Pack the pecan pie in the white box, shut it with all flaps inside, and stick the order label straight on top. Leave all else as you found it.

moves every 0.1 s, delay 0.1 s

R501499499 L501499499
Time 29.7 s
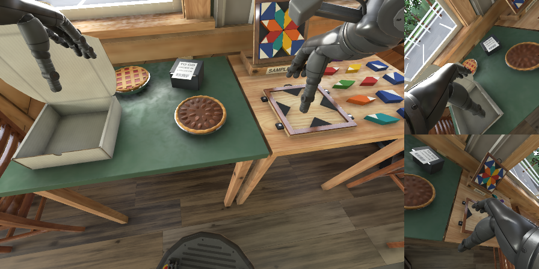C554 R552558323500600500512500599096t515488623i521606624m504606625r487607622l472604602e618535267 L434545326500600500487500401096t515512623i521394624m504394625r487393622l472396602e373537268

hold
Ri501500500r500489501l500498501
Ri502500500m501500500r500458494l502476507
Ri502500500m502500500r502437467l506446496
Rm502500500r503451448l507440468
Rl505463455
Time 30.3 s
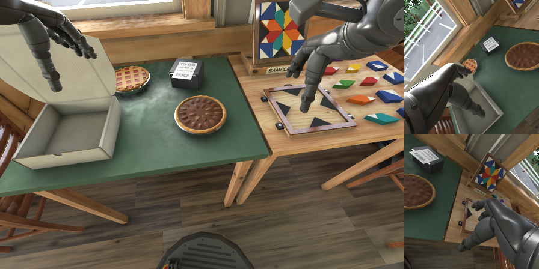C554 R552558323500600500512500599096t515488623i523605624m505606625r488561612l474575609e618535267 L434545326500600500487500401096t515512623i521394624m504394625r487393622l472396602e373537268

R500499499l501490466
Rl500500486
Rr500500495l500501494
B501504503
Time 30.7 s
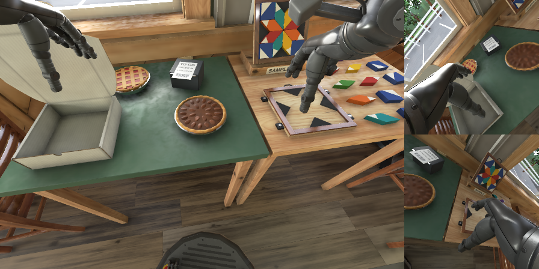C554 R552558323500600500512500599096t515488623i523606624m506606625r490540571l478538563e618534267 L434545326500600500487500401096t515512623i521394624m504394625r487393622l472396602e373537268

Rr500500498 B504515510
Rr500500499 B509530520
B512542529
L492502502 B514551535
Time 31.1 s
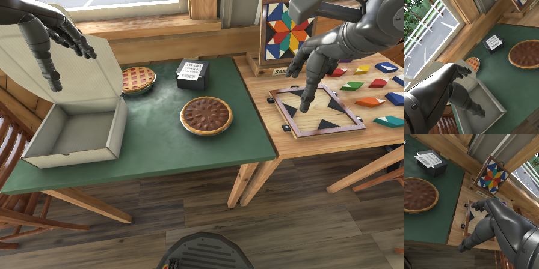C554 R551558323500600500512500599096t515488623i523606624m506606625r490540567l479539560e615535268 L434544326499600500487500401096t515512623i521394624m504394625r487393622l472396602e370537269

B515555538
B515554537
B513549533
B511539527
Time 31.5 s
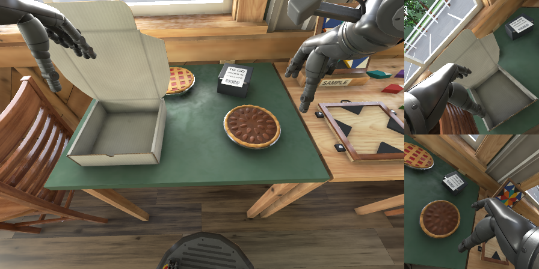C554 R552558323501600500512500599096t515488623i523606624m506606625r490540566l479539560e618534267 L434545326500600499487500401096t515512623i521394624m504394625r487393622l472396602e373537267

B507526519
B503512509
hold
hold
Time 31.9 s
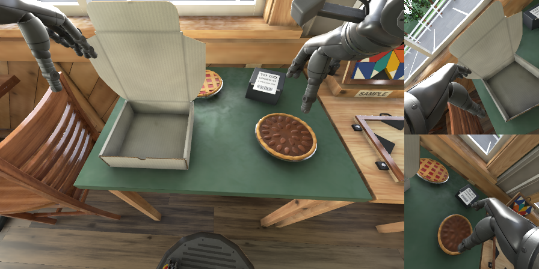C554 R553558322501600500512500599096t515488623i523606624m506606625r490540566l479539560e620535266 L435545325501600500487500401096t515512623i521394624m504394625r487393622l472396602e375537268

hold
hold
hold
hold
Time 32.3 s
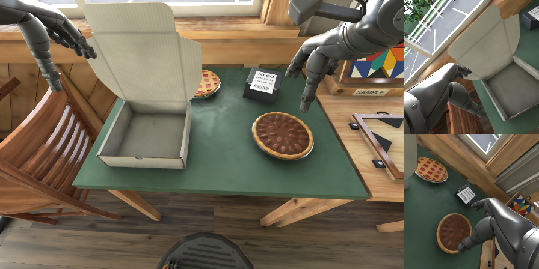C554 R551558323500600500512500599096t515488623i523606624m506606625r490540566l479539560e617535267 L434545326500600500487500401096t515512623i521394624m504394625r487393622l472396602e372537268

hold
R502499498
hold
hold
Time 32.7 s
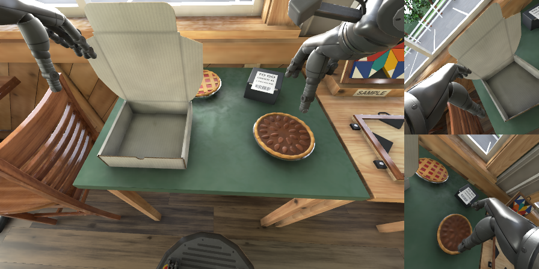C554 R552558323500600500512500599096t515488623i523606624m506606625r490540566l479539560e618534267 L434545326500600500487500401096t515512623i521394624m504394625r487393622l472396602e372537268

R500502498497504506500t500505501i500492501m500495500 L511494500503504497500t500495501i500505501m500505500r500505500l500503502
R500505496493509513500t500510501i500486501m500489500 L525487500507508493500t500490501i500510501m500510500r500510500l500507504
R500510494487516523500t500511501i500487500m500488500 L543479501513514487500t500488503i500507502m500505500r500507500l500505503
R500514492483521531500t500508500i501496500m500489500 L557473501517519483500t500498500i500501500r500501500l500501500
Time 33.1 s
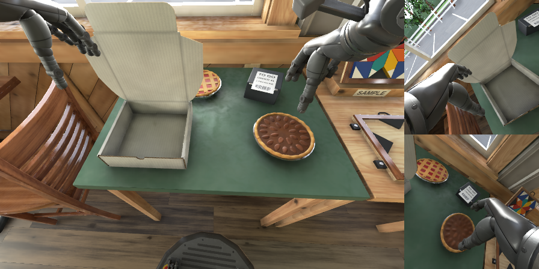C554 R551559322492600496518506598090t515493624i523597626m506601625r490540566l479539560e619536266 L439543326505600504482505402092t515507624i521400625m504399625r488399622l472399604e373537269

R499513493481525535500t500505500i501498500m500495500 L562468498518521480500t500499500i500501500m500501500r500502500l500502501
R498508495480526535500t500503500i500497500m500499500 L559466494518521480500t500486501i500508501m500505500e504501507
R496502497479526535500t500511501i499493500m500496500r500501498l500500498 L555465491517520479500t500501499i500500499m500502500r500502500e504501508
R495498499479526535500t500505500i500499500m500498500r500501500l500500499 L550465488516519479500t500496500i500501500m500502500r500501500e505502509
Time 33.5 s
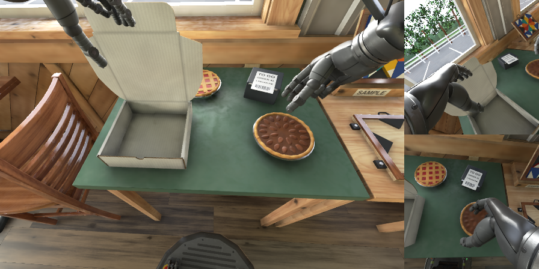C554 R548564319445581482537543582074t515502624i524590625m506591625r490540566l479539560e623545261 L463531327533592522461535414080t515499625i521405626m504403625r488403622l472403606e375537272

R495494502479527534500t500499500i500502500m500499500 L545464486515518479500t500487500i500507500m500505500e506504509
R497491506479527533500t500496500r500500501l500500501 L540465484514517480500t500504499i500499500m500501500
R498487509478526533500t500497500 L535465483513516480500m500499500
R500484511477526534500e507509485 L530467483512515481500
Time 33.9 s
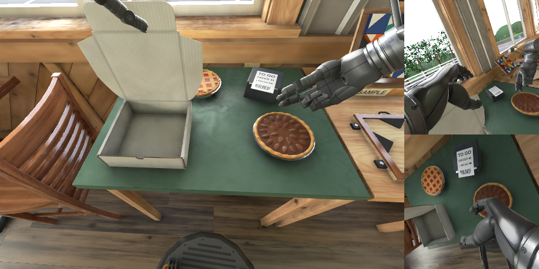C554 R545560321409540492532581549069t515505625i524589625m506589625r490541566l478539559e627551255 L483515322563573527456563436068t515491626i521410626m504407625r488403622l472403606e377538276

R502482514476525534500 L526468484511515481500
R505481516476525534500 L523469484511514482500
R508481519476524534500 L519472486511513483500
R511480521476523533500 L515474487511512483500
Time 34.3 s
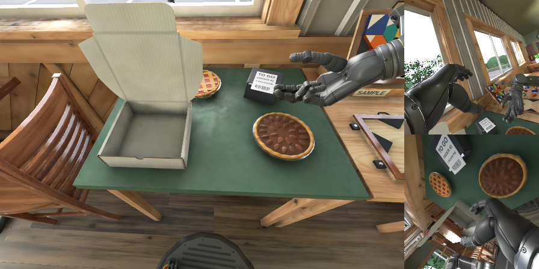C554 R545552328403495522498599512071t515504625i523590625m506590625r490540566l478539560e630555250 L495502315584549522463582457083t515502624i521404626m504405625r488403622l472403606e381541282

R513481523475522534500 L513477489510511484500
R515481524474522535500 L512479490510510485500
R519483525474521536500 L511482491511510486500
R521486525475520536500 L511485493511509487500
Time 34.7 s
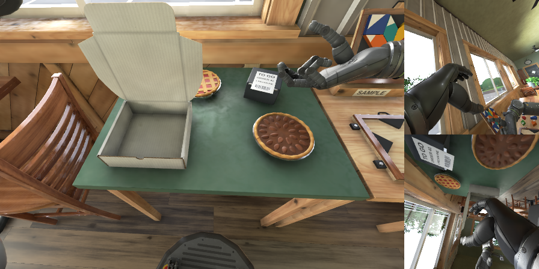C554 R551543339426467558450586486071t515504625i523590625m506590625r490540566l478539560e631559246 L502491310596526513478594475083t515502624i521404626m504405625r488403622l472403606e386545288

R522489525475519536500 L510489495511508488500
R524491526475518536500 L511492495511507489500
R525495526475517536500 L512496496512507491500
R525498525476517537500 L514501496513506492500
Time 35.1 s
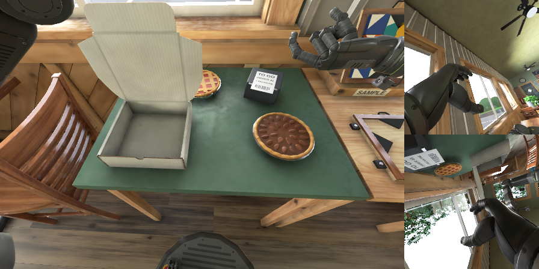C554 R563539351465465587411542481071t515504625i523590625m506590625r490540566l478539560e631561245 L507486308600508504492599492083t515502624i521404626m504405625r488404622l472403606e392548295

R526502524476517538500 L516505496515506494500
R526506523476517538500 L519510495515505495500
R525511521476516538500 L521513494517505497500
R523515519476516538500 L524519493518505498500
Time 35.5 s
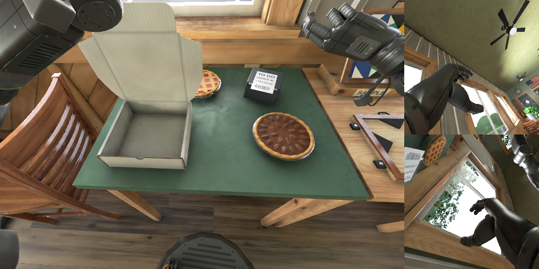C554 R575541362501490600401486499071t515504625i523590625m506590625r490540566l478539560e631560245 L513488306600499496502599513083t515502624i521404626m504404625r488404622l472403606e398545299

R521519517476516538500 L526524492520505500500
R518522514476517538500e497494508 L529529490521505501500
R515527511476518538500e496497510 L531535488523506503500
R512531507475518537500e496497510 L533541487525506505500
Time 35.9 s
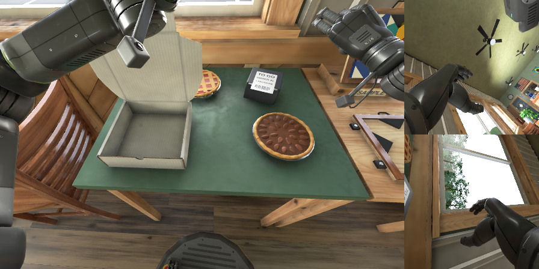C554 R585550370518530594426442533071t515504625i523590625m506590625r490540566l478539560e630557248 L524498303599500489505592539083t515502624i521404626m504404625r488404622l472403606e408544304

R508533503474518536500 L534549486528507507500
R503533499473519535500 L534554485530508508500
R498535494473520533500 L533561486533509510500
R495535490472520532500 L531567488536510513500
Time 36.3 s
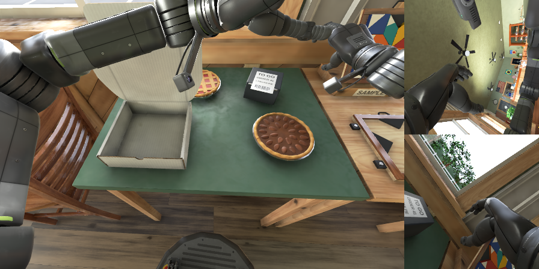C554 R589566371513570570474434571071t515504625i523590625m506590625r490540566l478539560e628556252 L539518297597514481504571571083t515502624i521404626m504404625r488404622l472403606e420539308

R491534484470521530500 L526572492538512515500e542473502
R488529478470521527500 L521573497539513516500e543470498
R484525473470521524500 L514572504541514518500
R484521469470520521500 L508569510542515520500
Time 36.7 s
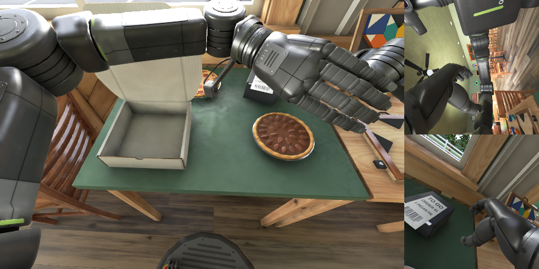C554 R585581364492593535521467592071t515504625i523590625m506590625r490540566l478539560e625555257 L550548294588542480509526596083t515502624i521404626m504404625r488404622l472403606e437530309

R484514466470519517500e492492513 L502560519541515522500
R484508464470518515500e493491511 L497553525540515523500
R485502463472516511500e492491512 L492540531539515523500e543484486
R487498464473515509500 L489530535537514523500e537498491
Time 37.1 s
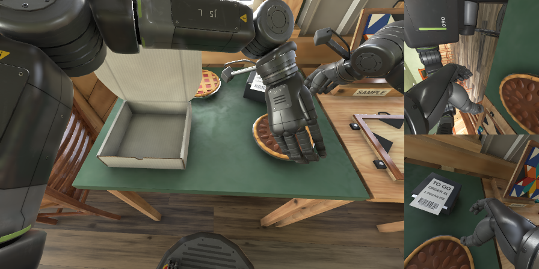C554 R578588349470596500549516585071t515504625i523590625m506590625r490540566l478539560e622553262 L551576302568573497530475592083t515502624i521404626m504404625r488404622l472403606e456518305

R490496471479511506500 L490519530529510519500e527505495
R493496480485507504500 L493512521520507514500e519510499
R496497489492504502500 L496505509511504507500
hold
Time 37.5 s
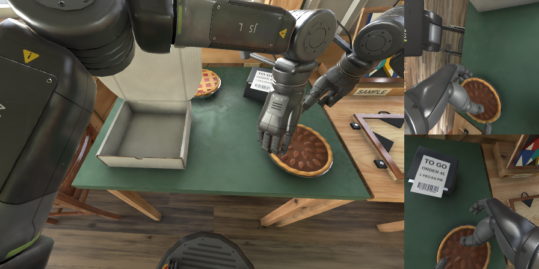C554 R573588336459588477559545567071t515504625i523590625m506590625r490540566l478539560e620551265 L547586315548585521554452569083t515502624i521404626m504404625r488404622l472403606e467518302

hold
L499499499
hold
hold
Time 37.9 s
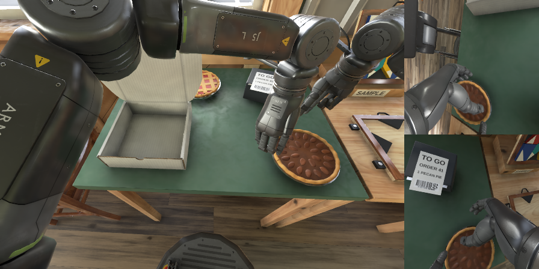C554 R573588335458587476560547565071t515504625i523590625m506590625r490540566l478539560e620551266 L546587317546585524556451566083t515502624i521404626m504404625r488404622l472403606e468519302

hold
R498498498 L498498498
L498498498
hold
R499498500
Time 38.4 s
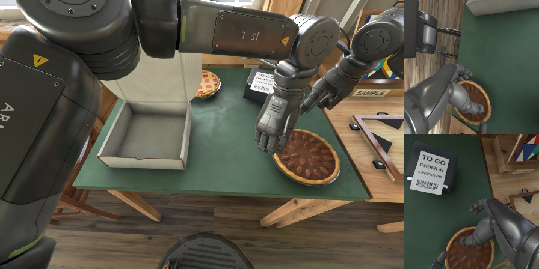C554 R573588335458587476560547565071t515504625i523590625m506590625r490540566l478539560e620551265 L546587316546585524556451567083t515502624i521404626m504404625r488404622l472403606e467519302

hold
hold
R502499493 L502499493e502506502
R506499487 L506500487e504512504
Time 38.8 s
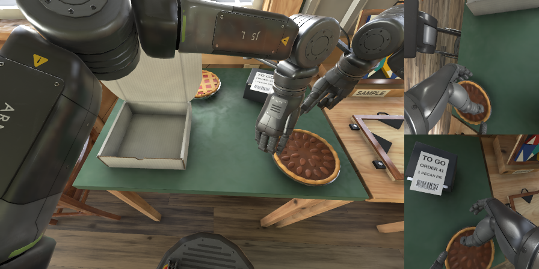C554 R573588335458587476560547565071t515504625i523590625m506590625r490540566l478539560e620551265 L546587316546585524556451567083t515502624i521404626m504404625r488404622l472403606e467519302

R512500478 L511501478e508515504
R515500473 L515500472e512516502
R517501469 L517501469e516520502
R516501470 L516502470e516520501
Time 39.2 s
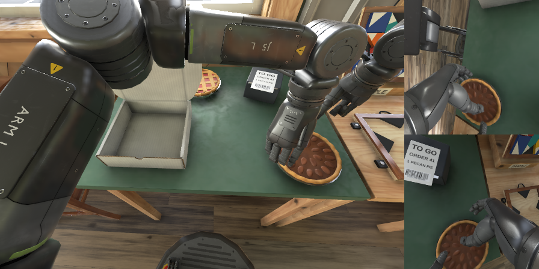C554 R578588326458587476560547565071t515504625i523590625m506590625r490540566l478539560e625552258 L551587307546585524556451567083t515502624i521404626m504404625r488404622l472403606e470524303

R511510477 L512511476e513523502
R507517485 L507517485e510525503
R503523492 L503522493e507523503
R500524496 L500524498e505522503
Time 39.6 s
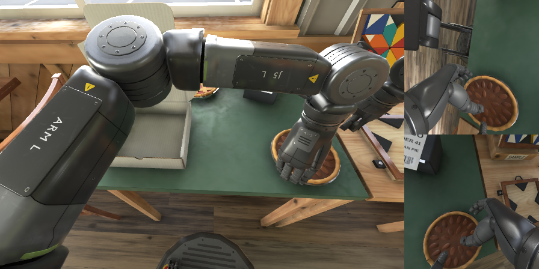C554 R583593318458587476560547565071t515504625i523590625m506590625r490540566l478539560e630553248 L556593299546585524556451567083t515502624i521404626m504404625r488404622l472403606e474533305

R499519498 L499520499e503521503
R499512499 L499513499e502517502
L499505499e502510501
R499500499
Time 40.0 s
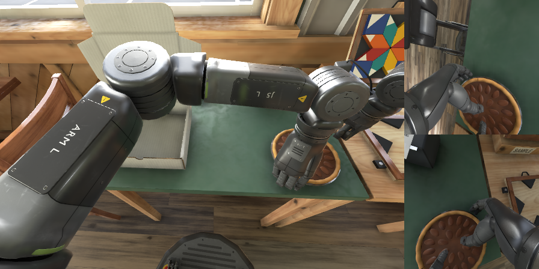C554 R583601317458587476560547565071t515504625i523590625m506590625r490540566l478539560e630555246 L557600299546585524556451567083t515502624i521404626m504404625r488404622l472403606e475541306

hold
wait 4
L499499500
hold
L499499500
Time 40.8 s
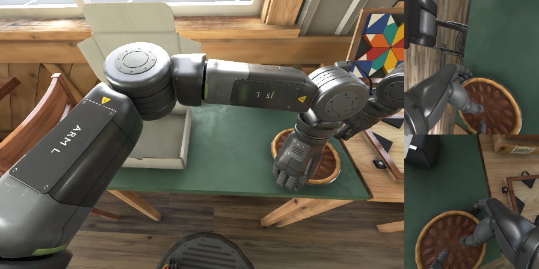C554 R583601317458587476560547565071t515504625i523590625m506590625r490540566l478539560e631555246 L557600299546585524556451567083t515502624i521404626m504404625r488404622l472403606e475541306

hold
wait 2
R497499498 L501499500
R495499496 L503499502
R493499494 L505499505
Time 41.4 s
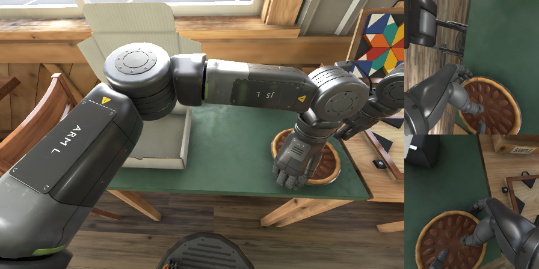C554 R583601317458587476560547565071t515504625i523590625m506590625r490540566l478539560e631555246 L557600299546585524556451567083t515502624i521404626m504404625r488404622l472403606e475541306

R492499492 L506499506
R493498493 L505498505
R494496494 L503495504
R496490496 L502490503i500501500
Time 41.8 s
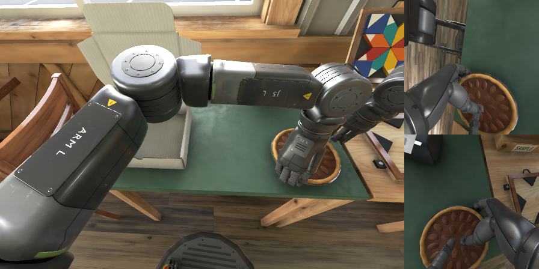C554 R580601315458587476560547565071t515504625i524591625m506590625r490540566l478539560e631555245 L559600301546585524556451567083t515502624i521403626m504404625r488402621l472403606e478542305

R497484498i500496501 L501484501i500503500
R497477498500499500500i500493501 L500477500r500504501
R497472498i500492501m500497500 L499471500i500504500r500505501
R497465499i500491501 L499464500
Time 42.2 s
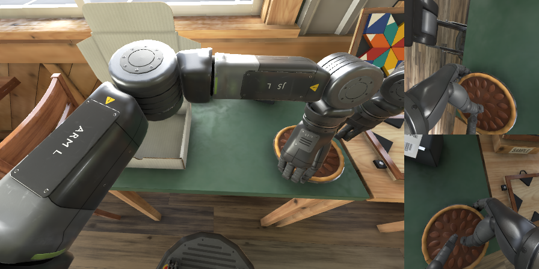C554 R580596314458587476560547565074t515504625i524595625m506592625r490540566l478539560e630554246 L560595302546585524556451566085t515502624i521402625m504403625r487400621l472403606e478539304

R498461499i500490501 L500460500i499504501r500506501
R498464498m500497500 L500465500500499500500m500502500r500507501
R498472498i500490501 L500473500
R497484498i499490501 L500485501r500507501
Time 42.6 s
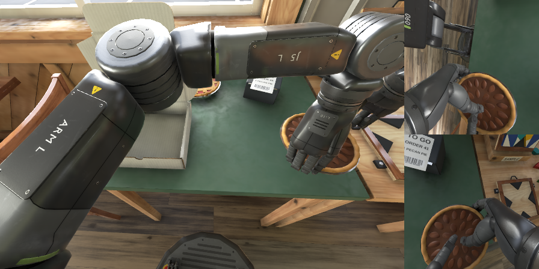C554 R580582314458588476560547565072t515504625i524592625m506590625r490540566l478539560e630550248 L560581302546586524557451566084t515502624i521403625m504403625r487401621l472403606e478532302

Lr500507501
Li500504501
Ri499490501 Lr501508501
hold
R495498498i500489500 L498497501r501508501
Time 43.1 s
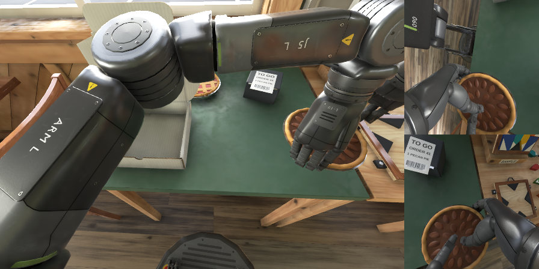C554 R580579314458588476560547565071t515504625i524591625m506590625r490540566l478539560e629549249 L560578302546586524557451567084t515502624i521404625m504404625r488402621l472403606e479531302

R492498499 L494497502r500509500
R485497500e496496508 L488496503
R478496501m501499499e494495512 L481496504e482489505
R469495501 L472495504i500504500m500499500e475485506
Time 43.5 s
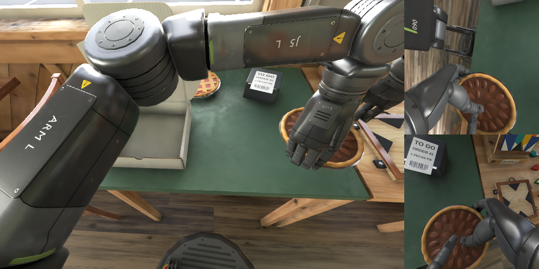C554 R577578315458588476560547564070t515504625i524590625m506589625r490540566l478539560e628548250 L557578302546586524557451567083t515502624i521404626m504405625r487404621l472403606e476530303

R461495502 L464494505r500507501
R456494502 L459494506
R453495503i499491501 L456494506i501502501
R452495503m499500501 L455495506
